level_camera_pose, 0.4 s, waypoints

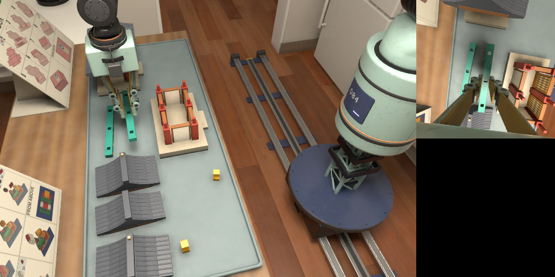R -252 673 691, -1 100 0, 96 1 26, 21. Camera 771, 0 76 65, 100 0 0
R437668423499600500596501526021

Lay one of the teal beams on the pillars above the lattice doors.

R451651424500600500597500525013
